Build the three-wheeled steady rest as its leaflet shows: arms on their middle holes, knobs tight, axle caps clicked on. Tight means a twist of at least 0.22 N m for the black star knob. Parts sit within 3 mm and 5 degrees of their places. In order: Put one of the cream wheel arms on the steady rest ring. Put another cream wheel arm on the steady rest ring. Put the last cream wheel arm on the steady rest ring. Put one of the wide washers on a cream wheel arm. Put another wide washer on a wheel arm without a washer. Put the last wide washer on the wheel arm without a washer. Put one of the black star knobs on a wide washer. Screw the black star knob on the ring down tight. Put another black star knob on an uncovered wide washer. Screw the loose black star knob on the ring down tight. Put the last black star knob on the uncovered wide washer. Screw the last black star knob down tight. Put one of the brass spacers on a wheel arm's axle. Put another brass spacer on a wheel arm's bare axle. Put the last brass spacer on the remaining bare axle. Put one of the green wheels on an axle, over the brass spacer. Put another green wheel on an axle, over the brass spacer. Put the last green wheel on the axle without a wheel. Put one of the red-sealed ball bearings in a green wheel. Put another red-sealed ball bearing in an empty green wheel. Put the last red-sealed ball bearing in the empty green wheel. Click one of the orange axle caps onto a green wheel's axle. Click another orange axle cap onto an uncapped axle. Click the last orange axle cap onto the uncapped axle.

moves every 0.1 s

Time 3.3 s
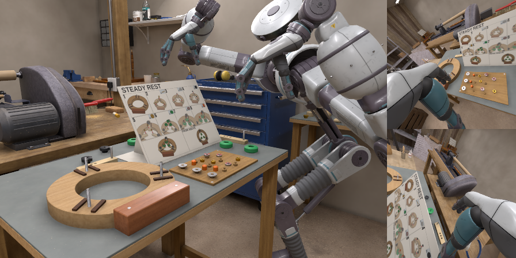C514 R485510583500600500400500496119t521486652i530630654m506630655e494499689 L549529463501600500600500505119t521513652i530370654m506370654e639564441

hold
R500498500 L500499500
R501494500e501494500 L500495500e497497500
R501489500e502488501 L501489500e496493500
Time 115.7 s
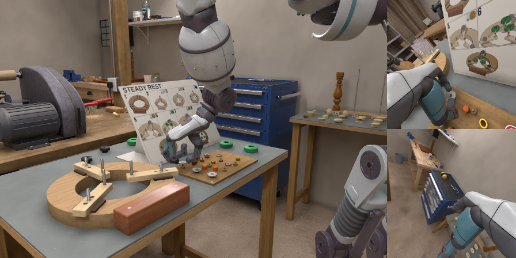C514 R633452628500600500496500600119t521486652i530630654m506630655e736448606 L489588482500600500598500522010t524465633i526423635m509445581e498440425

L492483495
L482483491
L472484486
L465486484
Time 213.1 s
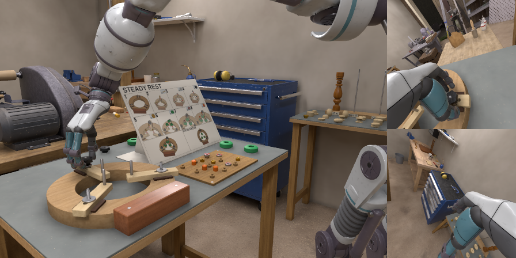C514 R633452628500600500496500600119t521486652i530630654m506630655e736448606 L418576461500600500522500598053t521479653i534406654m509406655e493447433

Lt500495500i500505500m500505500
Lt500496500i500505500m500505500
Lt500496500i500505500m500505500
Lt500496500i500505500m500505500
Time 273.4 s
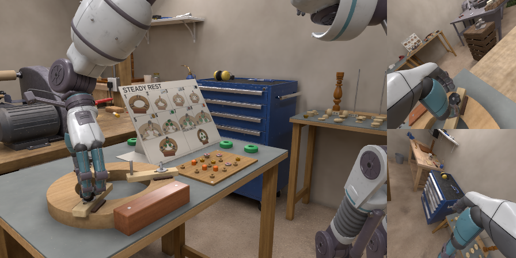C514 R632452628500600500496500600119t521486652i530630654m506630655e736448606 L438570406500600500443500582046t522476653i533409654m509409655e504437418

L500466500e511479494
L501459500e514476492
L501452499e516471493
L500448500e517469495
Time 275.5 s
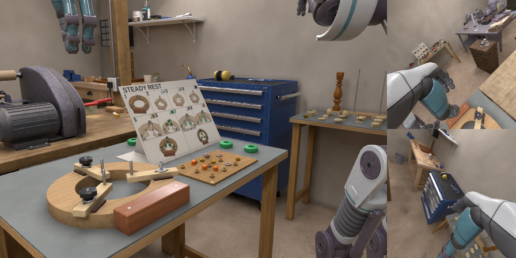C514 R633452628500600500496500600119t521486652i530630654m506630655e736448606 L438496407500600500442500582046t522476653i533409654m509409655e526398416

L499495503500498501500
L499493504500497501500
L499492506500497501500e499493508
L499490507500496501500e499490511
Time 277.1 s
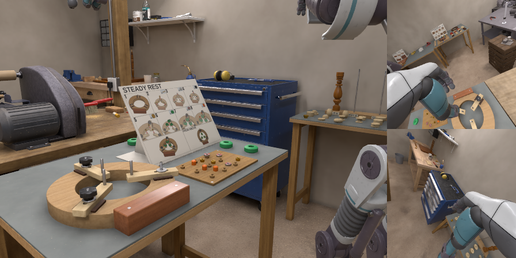C514 R633452628500600501496500600119t521486652i530630654m506630655e736448606 L434471435488599499417491555046t522476653i533409654m509409655e525379443

L496482538501490503500e498487533
L497482539502490502500e497488533
L497483542502490502500e497489534
L496485544502490502500e497491536
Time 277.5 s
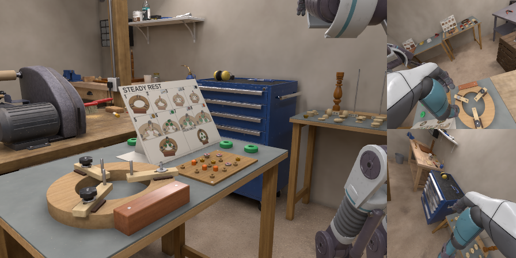C514 R633452628500600500496500600119t521486652i530630654m506630655e736448606 L433464452484599498410486542046t522476653i533409654m509409655e524373458

L496487547502490502500e497492538
L497489548502490502500e497494538
L498491550502490501500e497496538
L498493551502491501500e497498539
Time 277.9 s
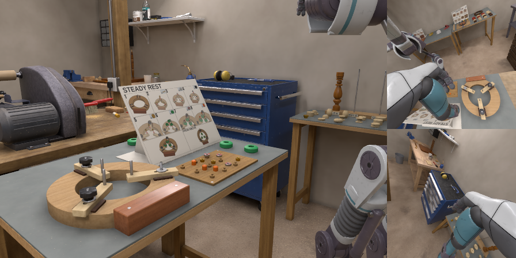C514 R633452628500600500496500600119t521486652i530630654m506630655e736448606 L432459473482598497405483528046t522476653i533409654m509409655e523370475

L498495553502491501500e497499539
L499498553503490501500e497501540
L500500554503490500500e496502539
L500503554503491499500e496505539
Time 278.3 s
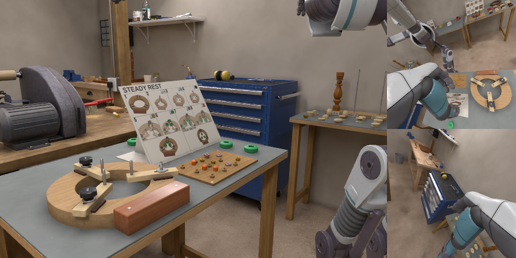C514 R633452628500600500496500600119t521486652i530630654m506630655e736448606 L432458492481598497403482515046t522476653i533409654m509409655e522371492

L500505554503491499500e496506537
L501508553502491499500e497509537
L502509552502491499500e498509536
L503511551503492499500e498511536
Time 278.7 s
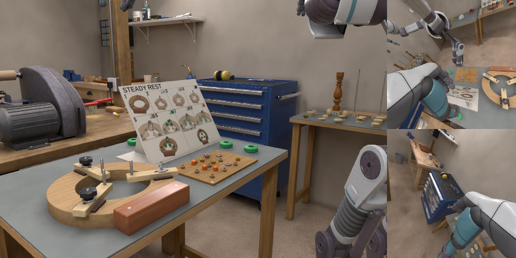C514 R633452628500600500496500600119t521486652i530630654m506630655e736448606 L433462517483598496401483500046t522476653i533409654m509409655e521374509

L503513550503492498500e498512533
L504515548503492498500e497514532
L504516546503492498500e498514530
L505517544503493497500e498515529
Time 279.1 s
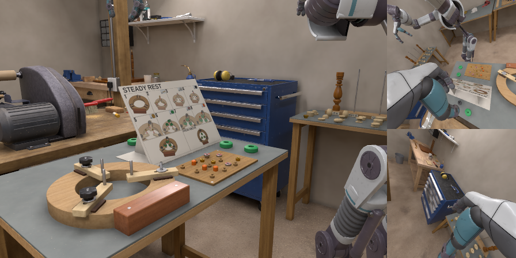C514 R633452628500600500496500600119t521486652i530630654m506630655e736449606 L435468538486599497402486487046t522476653i533409654m509409655e520380524

L505517542502493497500e497515527
L505518539502493497500e498515525
L505519537502493497500e498516524
L505519534502494497500e497517522
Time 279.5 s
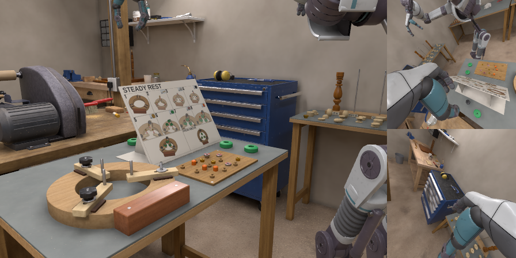C514 R633452628500600500496500600119t521486652i530630654m506630655e736448606 L438476554491600497403490477046t522476653i533409654m509409655e519387535

L505518532502494497500e499516520
L505518528502494497500e499515518
L505517526502495497500e499514516
L505516524502496498500e499513515
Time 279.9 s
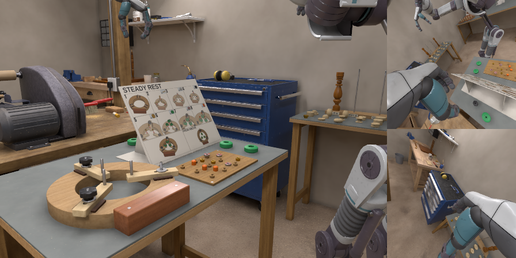C514 R633451628500600501496499600119t521486652i530630654m506630655e736448606 L440483566495600498405495469046t522476653i533409654m509409655e518394544

L505515521501496498500e500512514
L505513519501496498500e499511512
L504511516501496498500e499509509
L503511513501497498500e499510509
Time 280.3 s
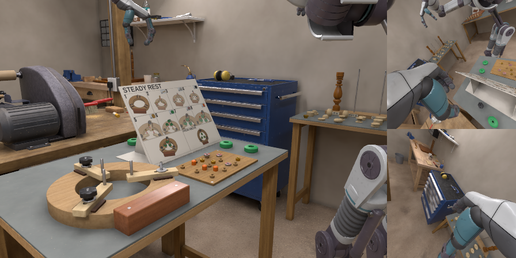C514 R633452628500600500496500600119t521486652i530630654m506630655e736448606 L442488573498600499407497464046t522476653i533409654m509409655e518399549

L502509511501498498500e499509507
L502508509501498499500e499506505
L502506507501498499500e500504504
L502503504
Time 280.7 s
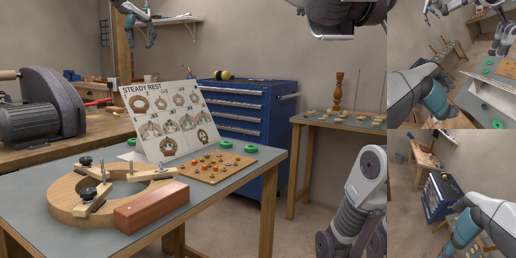C514 R632451628500600500496500600119t521486652i530630654m506630655e736448606 L443491578500600500408500461046t522476653i533409654m509409655e518402552

L501501502
hold
hold
hold
L500504500
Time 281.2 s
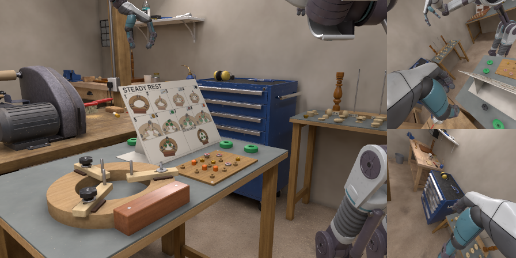C514 R633452628500600500496500600119t521486652i530630654m506630655e736448606 L443492578500600500408500461046t522476653i533409654m509409655e518402552

L500508499t500502500i500498500m500498500e495499493
L499513497t500504500i500496500m500496500e492498487
L497516495e488499483
L496522492e485500478
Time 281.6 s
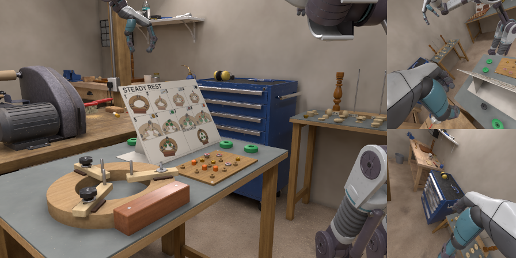C514 R633452628500600500496500600119t521486652i530630654m506630655e736448606 L443497577500600500408500461052t521478653i533405655m509405655e515402548

L495527489e481502473
L494534484e480507475
L494539481
L494544479
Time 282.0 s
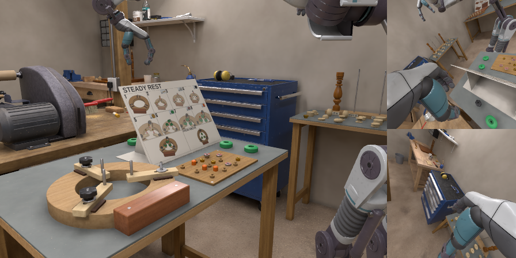C514 R633452628500600500496500600119t521486652i530630654m506630655e736448606 L441511571500600500408500461054t521479653i533405655m509405655e507405539

L495546479
L497549481e485522495
L500550484e487523498
L505552488e488524500
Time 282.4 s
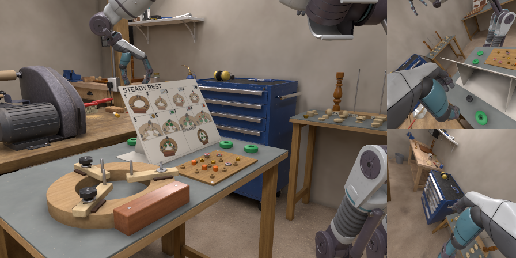C514 R633451628500600501496499600119t521486652i530630654m506630655e736448606 L439531563500600500408500462054t521479653i533405655m509405655e500414536

L509552493e490523501
L513551499e492522503
L517550504e494520503
L521549507500499500500e496520506
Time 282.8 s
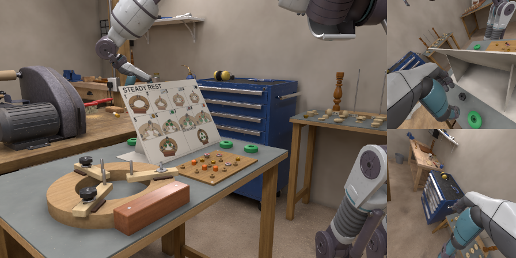C514 R633452628500600500496500600119t521486652i530630654m506630655e736448606 L445554561500600500408500462054t521479653i533405655m509405655e497425537

L522545511e496521508
L522541512e497519507
L521537511e497517507
L516530510e499515506
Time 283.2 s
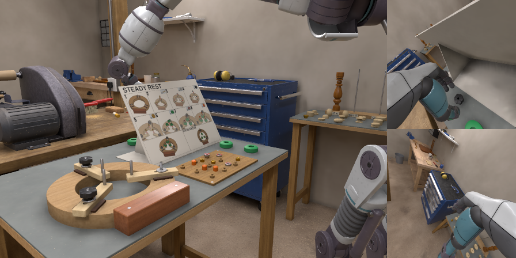C514 R633452628500600500496500600119t521486652i530630654m506630655e736449606 L453570565500600499408500461054t521479653i533405655m509405655e496433541

Re501498499 L511524508e498514504
L506518504e498512502
L503511503e498507499
L501509498e499507501
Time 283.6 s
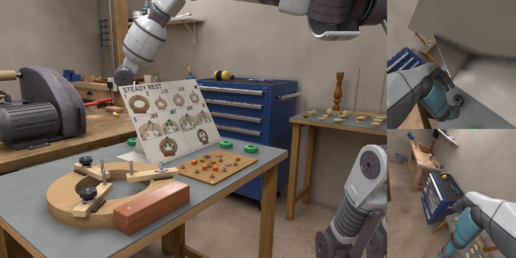C514 R633452628500600500496500600119t521486652i530630654m506630655e736448606 L457580568500600499408500461054t521479653i533405655m509405655e495438542

L500503500
L500501502
hold
hold
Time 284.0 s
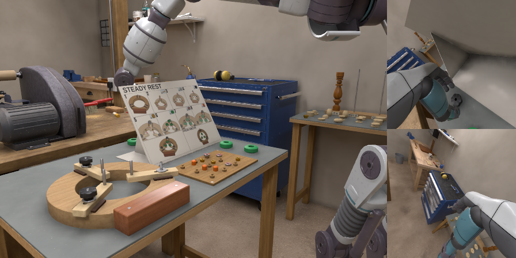C514 R633452628500600500496500600119t521486652i530630654m506630655e736448606 L457581568500600500408500461054t521479653i533405655m509405655e495439542

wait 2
L501505499
L501510499
L501512500
L500511500
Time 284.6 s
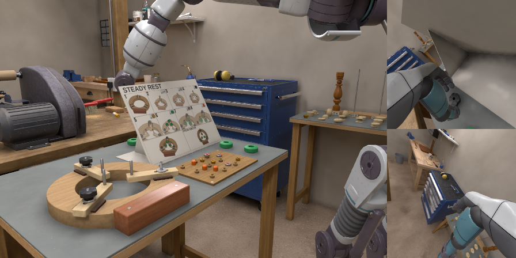C514 R633452628500600500496500600119t521486652i530630654m506630655e736448606 L457584568500600500408500461054t521479653i533405655m509405655e494442542

L500510500
L500510500
L501507500
L501505500
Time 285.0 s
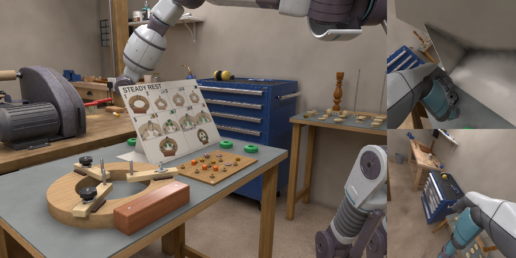C514 R633452628500600500496500600119t521486652i530630654m506630655e736448606 L457588568500600500408500461054t521479653i533405655m509405655e493445542

L500503500
hold
hold
Lt500497500i500501500m500502500
Lt500494500i500505500m500505500
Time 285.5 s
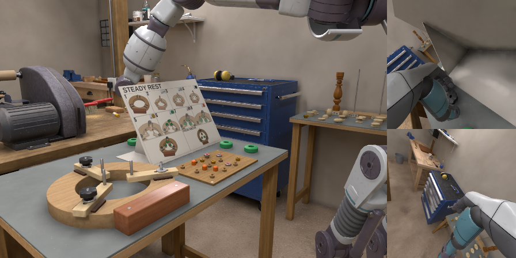C514 R633452628500600500496500600119t521486652i530630654m506630655e736448606 L457589568500600500408500461053t521479653i533405655m509405655e493446542

Lm500505500
Lt500495500i500505500m500505500
Lt500496500i500505500m500505500
Li500505500m500505500
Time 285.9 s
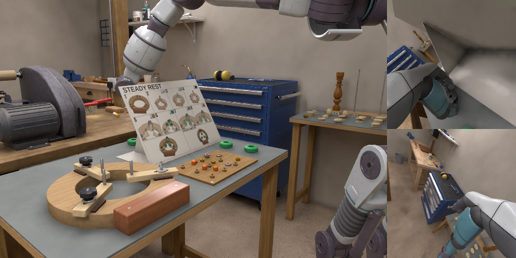C514 R633452628500600500496500600119t521486652i530630654m506630655e736448606 L457589568500600500408500461039t522472653i533412655m509412655e493446542

Lt500497500i500505500m500505500
Lt500496500i500505500m500505500
Li500505500m500506500
Lt500501500i500505500m500500499
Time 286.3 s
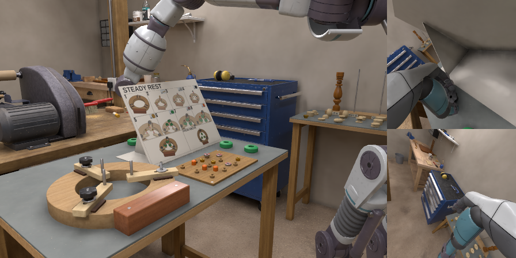C514 R633452628500600500496500600119t521486652i530630654m506630655e736448606 L457589568500600500408500461034t522471653i533417655m509416655e493446542

Lt500495499i500501500m500503499
Lt501485497i499504499m500506498
Lt502477495i499507498m500510497
Lt501483496i499507498m500508497
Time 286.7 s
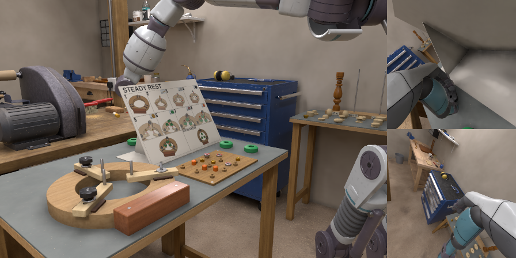C514 R633452628500600500496500600119t521486652i530630654m506630655e736448606 L457589568500600500408500461031t522468653i533418655m509416655e493446542

Lt501483496i499509498m499510497
Lt501482496
Lm499511497
Lt501481495m500511496
Li499509497
Lt502480495
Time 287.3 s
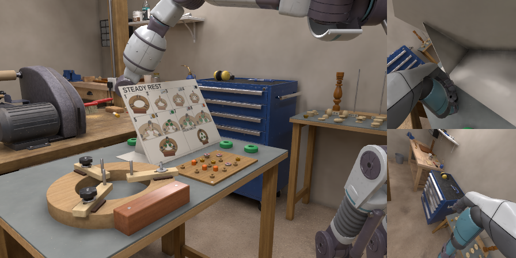C514 R633452628500600500496500600119t521486652i530630654m506630655e736448606 L457589568500600500408500461030t522469653i534418655m509417655e493446542

L500499500t502479495
L500497500
L500494500t502478494i499509498m500511496
L500491500
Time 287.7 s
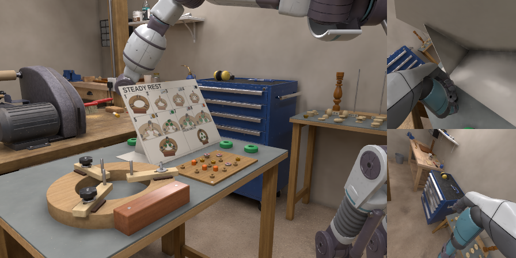C514 R633452628500600500496500600119t521486652i530630654m506630655e736448606 L457588568500600500408500461030t522469653i534418654m509417655e493445542

L500488500
L500484500t502477494i498510497m499512496e504487503
L499477499e504482501
L497470498t502476494i498511497e504477498
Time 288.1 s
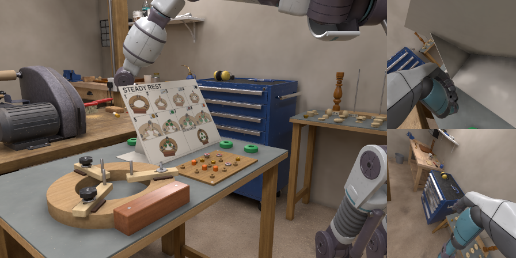C514 R632452628500600500496500600119t521486652i530630654m506630655e736448606 L457579568500600500408500461030t522469653i533418654m509417655e495439542

L492465493t502476493e504475497
Re500500500 L486463487e504477494
L477464479500499500500e500482489
L469468471500498500500e495490484
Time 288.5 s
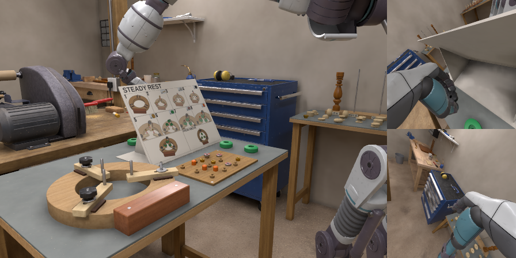C514 R633452628500600500496500600119t521486652i530630654m506630655e736448606 L450564561500600500408500460030t522468653i533418655m509417655e496429539

L463475465500495499500e491498478
L461482461499491499500e488505476
L461490458499489500500
L461494457500488500500
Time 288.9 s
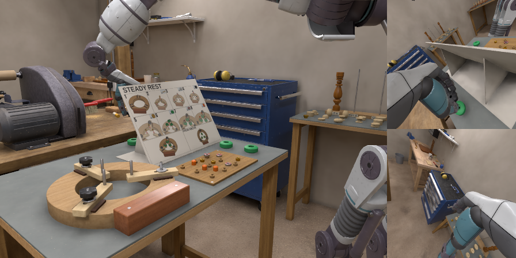C514 R632452628500600500496500600119t521486652i530630654m506630655e736448606 L436557548501600500413501450030t522468653i533418655m509417655e491429529

L462497456500487500500
L464500454500485500500
L466503453500484501500e488519473
L469505452500483501500
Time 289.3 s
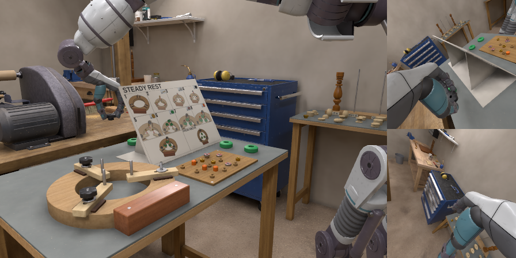C514 R633452628500600500496500600119t521486652i530630654m506630655e736448606 L418556526501600500428501431030t522468653i533418655m509417655e485437515

L472505451499482501500
L477506451500481500500
L482507452500480501500
L488508452500480501500
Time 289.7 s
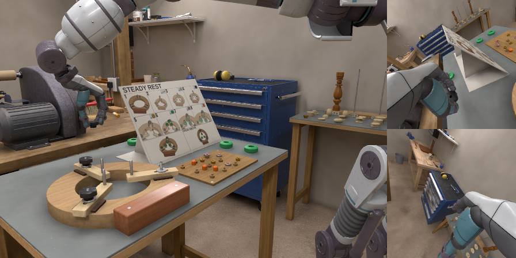C514 R632452628500600500496500600119t521486652i530630654m506630655e736448606 L409559506501600500450501414030t522468653i533418655m509417655e481443503

L494507454500480501500
L499507456500480501500e499501493
L505506458499481501500
L512506459499481500500
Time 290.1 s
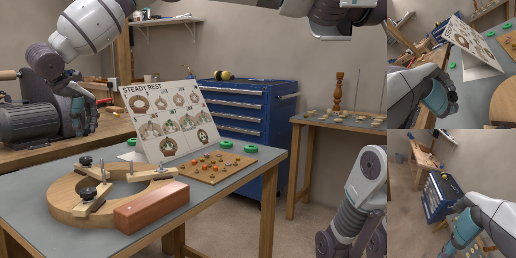C514 R633452628500600500496500600119t521486652i530630654m506630655e736448606 L410562488500600500476500403030t522468653i533418655m509417655e481444499

L520505461500481500500
L526504462500480500500
L534501464500481500500
L541500466499482500500
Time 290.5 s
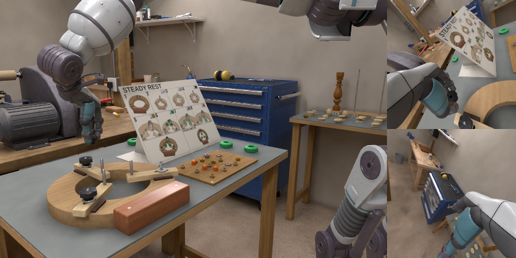C514 R632452628500600500496500600119t521486652i530630654m506630655e736448606 L422563472500600501505501400030t522468653i533418655m509417655e482438499

L547499469499483500500e505483511
L549498472499484500500e504487510
L551498475500485499500
L552499478500486499500
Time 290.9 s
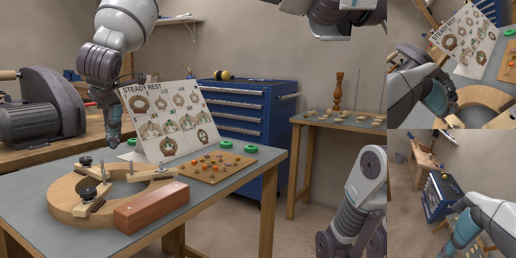C514 R633452628500600500496500600119t521486652i530630654m506630655e736448606 L443562460499600500528501404030t522468653i533418655m509417655e484432503

L553499480500486499500
L553500481500487499500
L550502484500488499500
L544504486500489499500
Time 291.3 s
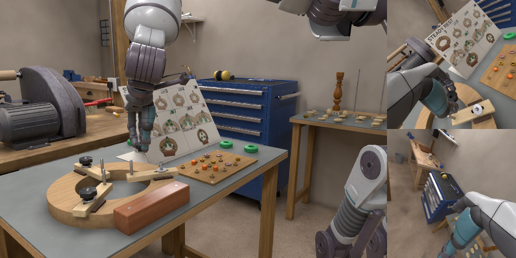C514 R633452628500600500496500600119t521486652i530630654m506630655e736448606 L464562452499600500546501411030t522468653i533418655m509417655e484429503

L536506490500491499500
L527508492500493499500
L517509495500496499500
L510509497500498499500
